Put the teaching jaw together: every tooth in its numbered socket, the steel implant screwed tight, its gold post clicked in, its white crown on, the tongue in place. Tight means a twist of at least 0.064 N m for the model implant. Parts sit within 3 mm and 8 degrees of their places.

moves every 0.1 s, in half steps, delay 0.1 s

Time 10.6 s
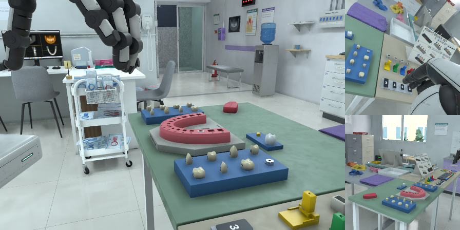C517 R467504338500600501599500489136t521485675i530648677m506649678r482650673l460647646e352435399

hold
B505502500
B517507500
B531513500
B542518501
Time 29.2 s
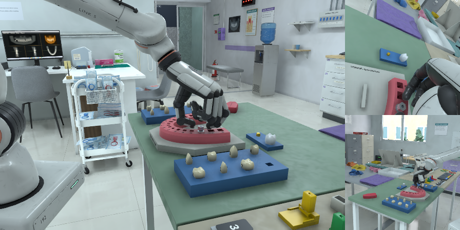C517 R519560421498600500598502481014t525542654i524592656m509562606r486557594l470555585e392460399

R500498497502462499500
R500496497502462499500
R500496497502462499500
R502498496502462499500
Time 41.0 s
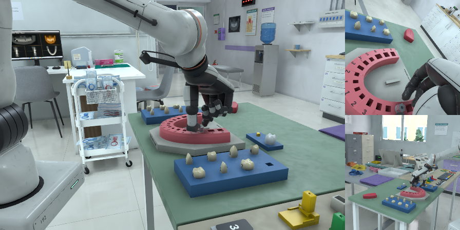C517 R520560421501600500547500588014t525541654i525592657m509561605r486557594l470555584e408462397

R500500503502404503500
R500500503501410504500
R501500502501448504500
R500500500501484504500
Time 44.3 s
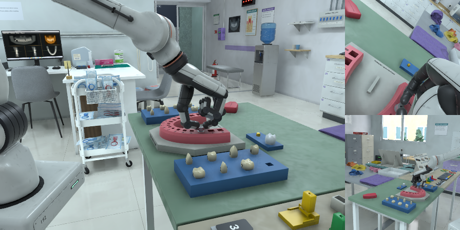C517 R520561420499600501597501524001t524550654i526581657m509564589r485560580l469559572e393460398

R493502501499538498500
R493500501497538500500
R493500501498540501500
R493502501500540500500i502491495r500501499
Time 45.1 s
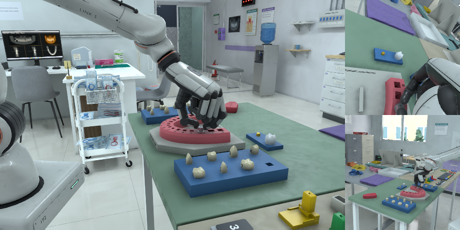C517 R519561420499600501593501463001t525551654i526581657m509564589r486561579l469560572e392460399

R494500502497580500500
R495502504498588501500
R495502504497594502500
R496502505497598502500
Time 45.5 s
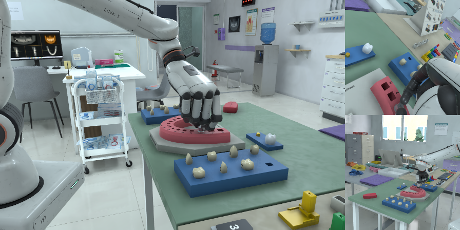C517 R518561420501600501552501415001t525550654i526581657m509564589r486561579l469560572e404462404

R498502507500602503500
R498502507500606503500
R499502506500608503500
R501502504500610503500
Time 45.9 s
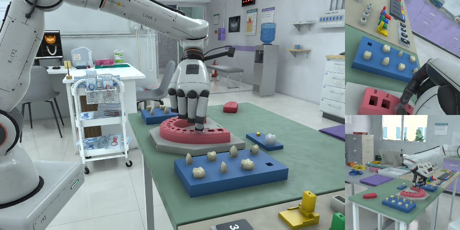C517 R517561421501600500476500403001t525550654i526580657m509564589r486561579l469560572e425469414

R501502504500606503500
R502502503501572502500
hold
hold
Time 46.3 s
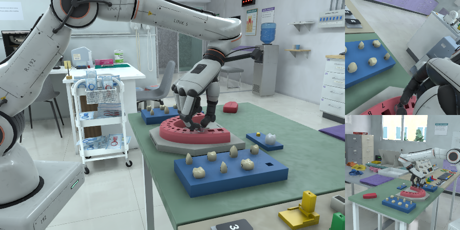C517 R518561422500600499423500436001t525550654i526581657m509564589r486561579l469560572e443480416

R500502500501500502500t501504498i501492496
Rt500502499i500497498
Rt500499500i500501500
hold
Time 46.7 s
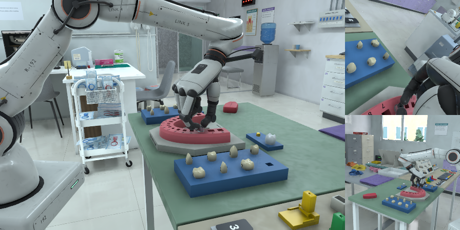C517 R518561422499600500423499436001t525550654i526581657m509564589r486561579l469560572e443480416

Rt500497500i500502500
Rt500497500i500503500
Rt500495500i499505500m500500501r500500501l500500501
Rt500493501i499511500m500499507r500499502l500499502
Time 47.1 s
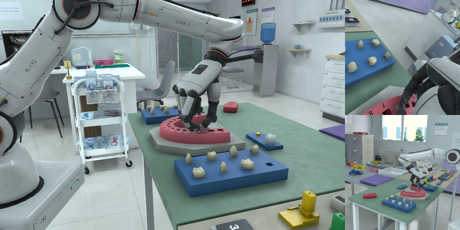C517 R518561423499600500423499436005t525547654i526584657m509564589r486561579l469560572e444481416

Rt500495501i499508500m500499508r500497509l501497507
Ri500504500m500500508r500498506l501497509
Rm500500508r500496506l501499505
Ri500499500m500499507r500498505l500501504
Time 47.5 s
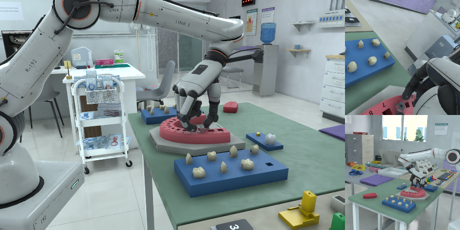C517 R518561423499600500423499436015t525542655i525593657m509563598r486558587l469556580e444481416

R499498498500496500500m500499505l501500502
R498498497500462500500m500499503r500500503l501500502
R495498496502420499500r500501502l501499502
R494494495502396499500r500501502
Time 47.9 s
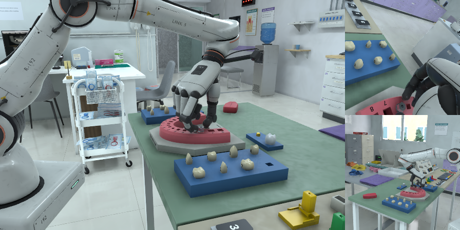C517 R518562422499600500438499422014t525542655i525592657m509562605r486556592l470557583e442479416

R495494494500390500500
R498496494499390498500
R498496497500392497500
R498496497500398497500
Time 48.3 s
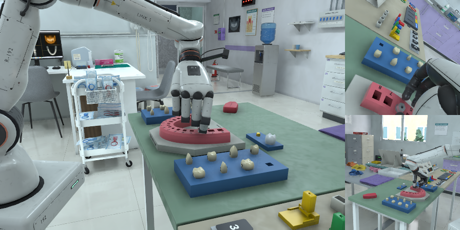C517 R518562421498600500515500401014t525542655i525592657m509562605r486557593l470556584e422468413

R498496497500402497500
R499496496502406496500
R499496496503416498500
R500496497503422498500
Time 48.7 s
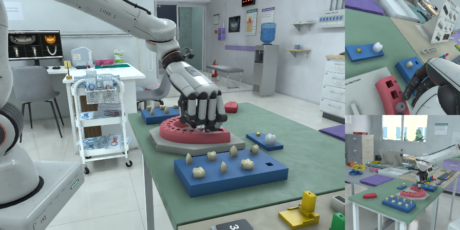C517 R518561420498600499577501436014t525542655i525592657m509562605r486557593l470556584e402461403

R499496498502432496500
R499496498502448496500
R500496497503458498500
R500498497503462498500
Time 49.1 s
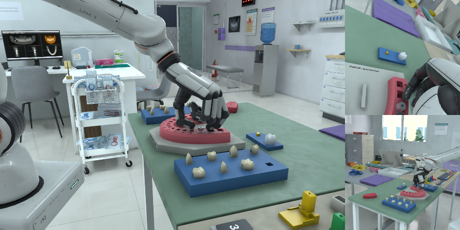C517 R518561421499600499598501478014t525542655i525592657m509562605r486557593l470556584e392460399

R500498497502462499500
R500498497502462499500
R500496497502462499500
R500496497502462499500
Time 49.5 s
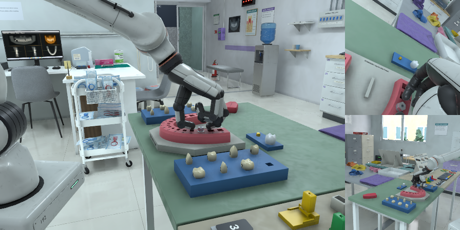C517 R519561420499600499600501507014t525542655i525592657m509562605r486557593l470556584e391460398

R502498499503464500500
R502498499503464500500
R502498499503462500500
R500498500503462500500
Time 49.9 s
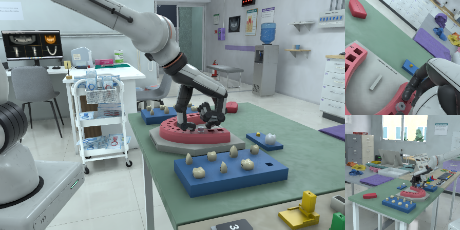C517 R519561421499600499594501535014t525542655i525592657m509562605r486557593l470556584e393460399

R500498500503456500500
R500500500503450500500
R503498500503446500500
R503498500503444500500
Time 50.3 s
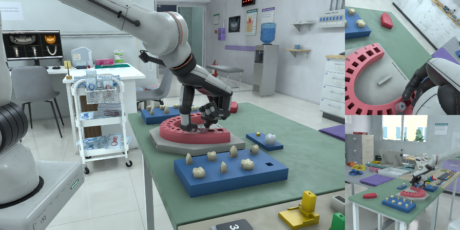C517 R519561421500600499576500565014t525542655i525592657m509562605r486557593l470556584e399461398

R501500502504436502500
R500500503502424503500
R501500502502414503500
R500500503502404503500
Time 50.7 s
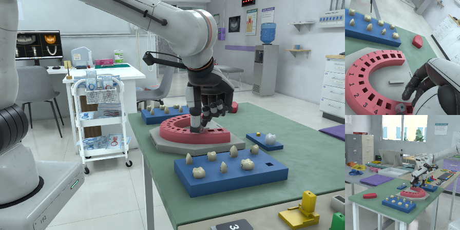C517 R520561422501600500533500595014t525542655i525592657m509562605r486557593l470556584e413463396

R498500501501410504500
R498500501501448504500
R500500500501484504500
R497498500
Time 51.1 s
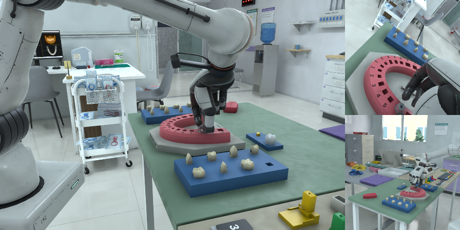C517 R520561422501600501482499598014t525542655i525592657m509562605r486557593l470556584e430470395

hold
Rt500504500i500496500
Rt500505500i500495500
Ri501495500
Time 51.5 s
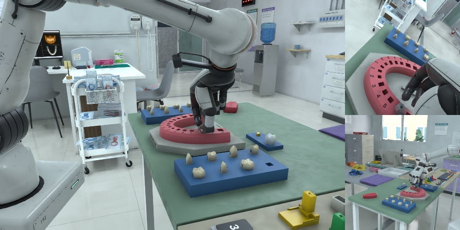C517 R520561422499600501483499598011t525544655i525590657m509562605r486557593l470556584e431471395

Rt500503500i501495500
Ri501495500
Rt500502500i500495500
Rt500503500i500495500
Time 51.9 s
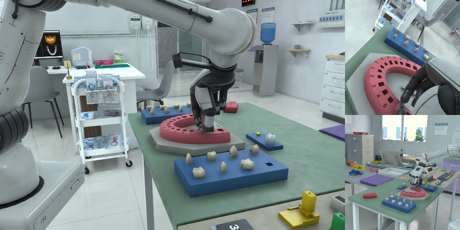C517 R520561422499600501483499598004t525547655i526584657m509562605r486557593l470556584e431471395

Rt499504500i500495500
Rt500500499i500500499
Rt500502498i500497498m500500499
Rt501503498i501496498m500500496r500501497l500500498
Rm500500495r500500496l501500496
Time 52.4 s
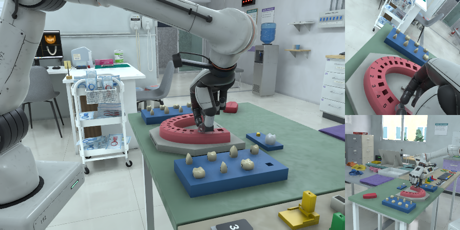C517 R520561422499600501483499598001t524549654i526581657m509562605r486557593l470556584e431471395

R499498498500512500500i501496498m500500495r500500496
R499500496500550500500m500500496r500501496l501501497
R498500494499584498500l500501498
R495500494499592498500r500501498l500501498
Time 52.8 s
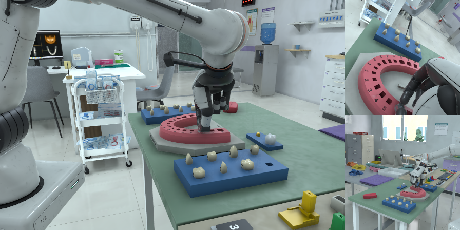C517 R520561422498600501507499600000t525550654i526581657m509562598r486558588l470557579e427469395

R495500494500588497500
R495500494499580496500
R495500496499568496500m500500499r499501499
R495500496499558496500t500503499i500494498m500501498r499501498l500500499
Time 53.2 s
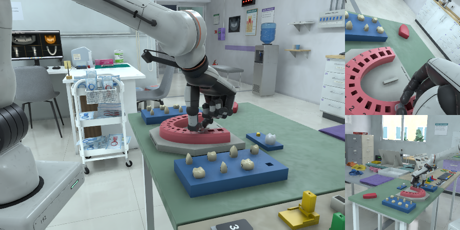C517 R520561421498600501565501576000t525550654i526581657m509562598r486558587l470557578e408462397

R493500498498554497500i501494498m500501497l500500498
R493500498498550497500r500501498
R493502498499544498500
R493502498499538498500t501504499i501493497m500500499r500501498l501501499
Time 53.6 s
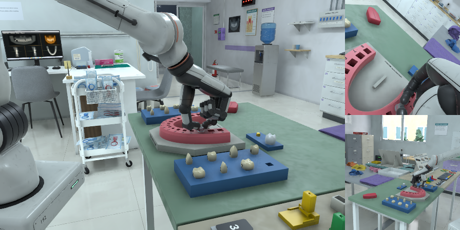C517 R520561421499600501590501544000t524551654i526581657m509563595r486559584l469557576e397461398

R494502499499536498500i501492496m500500498l501501498
R494502499499536498500t501504499m500500497r500501498
R494502499497538500500t501505498i502491495m500501497r500501497l500501498
R494502499497538500500m500501497
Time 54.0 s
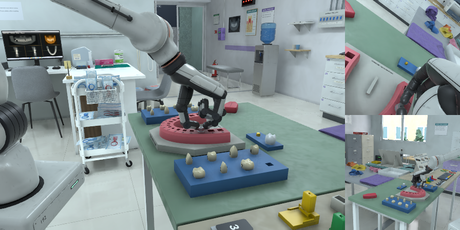C517 R519561420499600501599501517000t525551654i526581657m509563592r486560582l469558574e392460398

R494502499500538500500l500501498
R494502499500538500500
R494502502497538500500
R494502502497538500500
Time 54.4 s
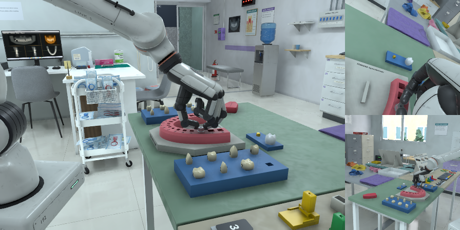C517 R519561420499600501599501488000t525551654i526581657m510564590r486561580l469560572e391460398

R496502501498540501500
R494502502498554501500
R494502502498570501500
R494502502497580500500
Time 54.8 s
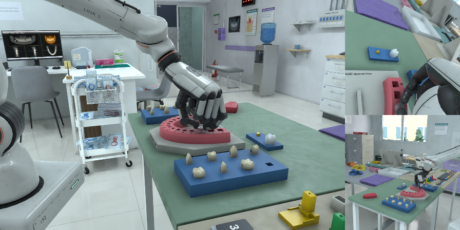C517 R518561420500600501588501452000t525551654i526581657m510564590r486561580l469560572e394460400

R495502504497588500500
R495502504498594501500
R496502505498598504500
R496502505498602504500
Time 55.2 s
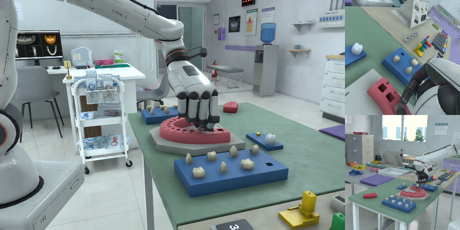C517 R518561420501600501538500407001t525550654i526581657m510564590r486561580l469560572e408463406

R499502506500606503500
R499502506500608503500
R501502504500610503500
R501502504500610503500
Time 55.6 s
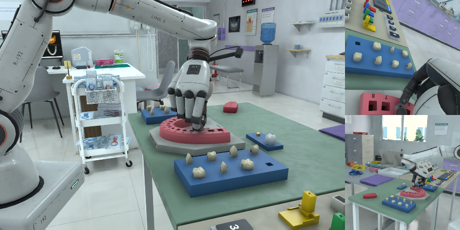C517 R517561422500600500459500409001t525550654i526581657m510564590r486561580l469560572e430472415

R502502503501578502500
R501502502501532502500
hold
hold
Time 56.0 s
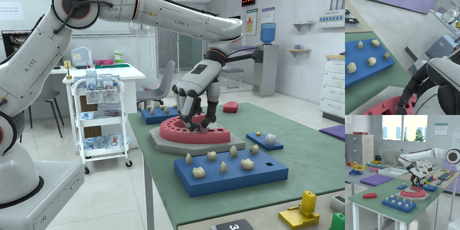C517 R518561422500600499423499436001t525550654i526581657m510564590r486561580l469560572e443480416

Rt500503499i500494497r500500499
Rt500501500i500499500r500500499
Rt500499500i500501500r500500501
Rt500498500i500502500r500500501
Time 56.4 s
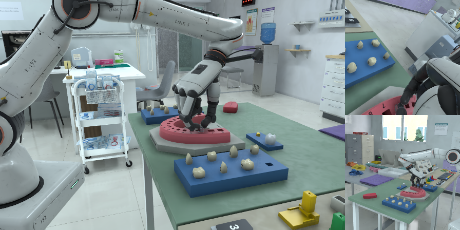C517 R518561422499600500423499436001t525550654i526581657m510564590r486561580l469560572e443480416

Rt500497500i500502500
Rt500497500i500503500
Rt500493500i499508500m500499504r500499503l500499502
Ri499510500m500499508l501496504
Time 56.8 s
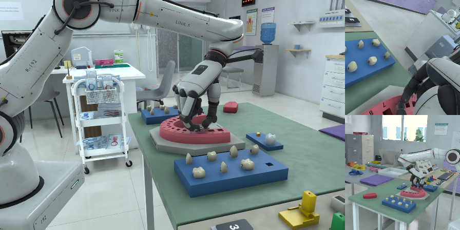C517 R518561423499600500423499436006t525547654i526585657m510564590r486560581l469560572e444481416

Ri499506500m499500508r500498509l500498506
Rm499500508r499499506l502497506
Rm500499507r499500505l501499507
Rm500499506r500500503l501499505
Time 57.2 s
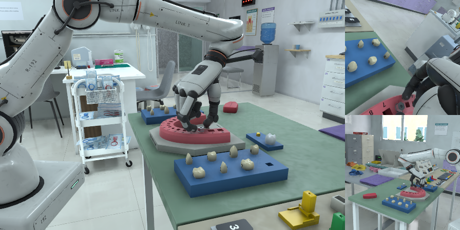C517 R518561423499600500423499436015t525541654i525592657m509563601r486558589l470555580e444481416

R498498497500486500500m500500503r500500503
R496498495500446500500l500500502
R496496495502408499500m500500501r500499502
R495494496502392499500
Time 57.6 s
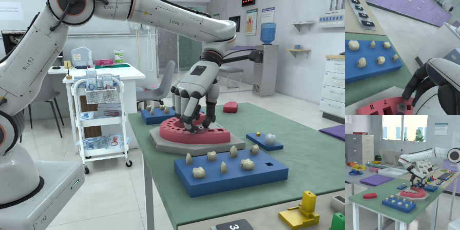C517 R518562422499600500444499417014t525541654i525592657m509562605r486558592l470555584e440478416

R496496495500390500500
R498496494499392498500
R499496496500394497500
R498496497500400497500
